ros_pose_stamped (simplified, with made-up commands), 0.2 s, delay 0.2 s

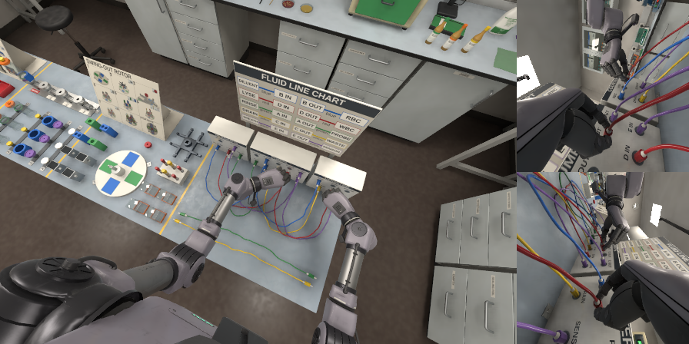R 535 -167 123, 74 5 -67, 14 96 22, 2, tips 14 35 124, 21 58 125, 5 45 63, -12 43 55, -28 40 51. L 531 38 123, 76 -29 -57, -17 77 -61, 1, tips 14 -35 124, 21 -58 126, 5 -45 63, -12 -43 56, -28 -40 51. Base. Camera 211 23 926, 33 15 -93, 42 -91 0
right_pose: {position: {x: 0.5345, y: -0.1670, z: 0.1227}, orientation: {x: 0.112, y: 0.908, z: 0.075, w: 0.398}}
right_gripper: {position: 0.0015}
right_thumb: {thumb_x: 0.0135, thumb_y: 0.0349, thumb_z: 0.1239}
right_index: {index_x: 0.0214, index_y: 0.0580, index_z: 0.1254}
right_middle: {middle_x: 0.0050, middle_y: 0.0449, middle_z: 0.0628}
right_ring: {ring_x: -0.0118, ring_y: 0.0429, ring_z: 0.0554}
right_little: {little_x: -0.0277, little_y: 0.0399, little_z: 0.0510}
left_pose: {position: {x: 0.5309, y: 0.0378, z: 0.1228}, orientation: {x: -0.213, y: 0.861, z: -0.263, w: 0.379}}
left_gripper: {position: 0.0014}
left_thumb: {thumb_x: 0.0136, thumb_y: -0.0348, thumb_z: 0.1240}
left_index: {index_x: 0.0214, index_y: -0.0578, index_z: 0.1260}
left_middle: {middle_x: 0.0050, middle_y: -0.0446, middle_z: 0.0629}
left_ring: {ring_x: -0.0118, ring_y: -0.0432, ring_z: 0.0558}
left_little: {little_x: -0.0277, little_y: -0.0400, little_z: 0.0507}
base: {forward: 0.0000, left: 0.0000, turn_left: 0.000}

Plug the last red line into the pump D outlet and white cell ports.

right_pose: {position: {x: 0.5398, y: -0.1670, z: 0.1227}, orientation: {x: 0.127, y: 0.905, z: 0.068, w: 0.399}}
right_gripper: {position: 0.0000}
right_thumb: {thumb_x: 0.0173, thumb_y: 0.0489, thumb_z: 0.1197}
right_index: {index_x: 0.0204, index_y: 0.0446, index_z: 0.1202}
right_ring: {ring_x: -0.0117, ring_y: 0.0430, ring_z: 0.0553}
right_little: {little_x: -0.0279, little_y: 0.0399, little_z: 0.0511}
left_pose: {position: {x: 0.5360, y: 0.0386, z: 0.1225}, orientation: {x: -0.227, y: 0.862, z: -0.256, w: 0.374}}
left_gripper: {position: 0.0003}
left_thumb: {thumb_x: 0.0176, thumb_y: -0.0488, thumb_z: 0.1196}
left_index: {index_x: 0.0203, index_y: -0.0434, index_z: 0.1206}
left_middle: {middle_x: 0.0050, middle_y: -0.0446, middle_z: 0.0630}
left_ring: {ring_x: -0.0118, ring_y: -0.0431, ring_z: 0.0559}
left_little: {little_x: -0.0273, little_y: -0.0393, little_z: 0.0513}
base: {forward: -0.0001, left: 0.0000, turn_left: 0.000}
